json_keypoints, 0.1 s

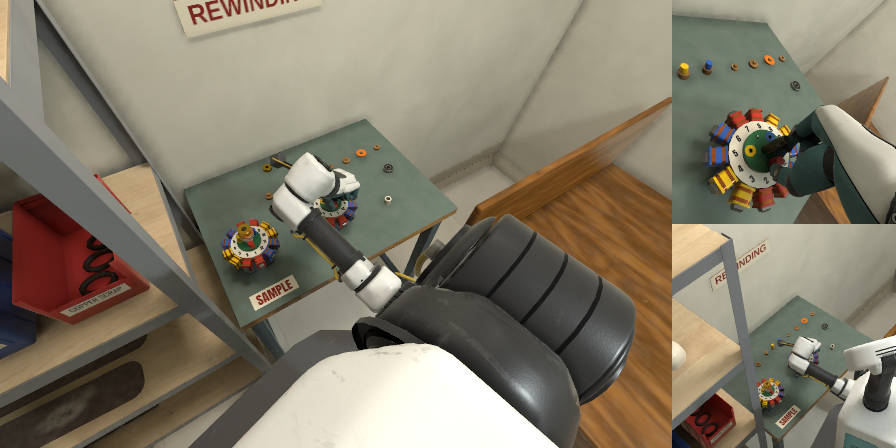R 388 -398 915, -1 0 -100, 21 -98 0, 1, tips 15 35 124, 18 56 125, 7 44 66, -10 41 59, -22 41 53. Base. Head -45 55. Camera 43 -56 1528, 40 -40 -82, -71 -71 0
{"arm": {"points": [389.2, -398.7, 1034.8, 386.3, -388.3, 914.9, 390.5, -408.4, 914.8], "thumb": [15.4, 34.5, 123.8], "index": [17.9, 56.0, 125.4], "middle": [6.7, 44.1, 65.9], "ring": [-9.9, 40.8, 58.7], "little": [-21.7, 40.6, 53.4]}, "base": [0.0, 0.0, 0.000], "head": [-0.784, 0.965]}

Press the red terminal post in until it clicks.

{"arm": {"points": [389.1, -398.2, 1034.4, 386.6, -388.1, 914.4, 390.7, -407.6, 914.4], "thumb": [15.4, 33.5, 123.9], "index": [17.8, 57.1, 125.4], "middle": [6.7, 44.1, 67.5], "ring": [-9.9, 40.5, 60.2], "little": [-21.7, 39.8, 54.1]}, "base": [0.0, 0.1, 0.000]}
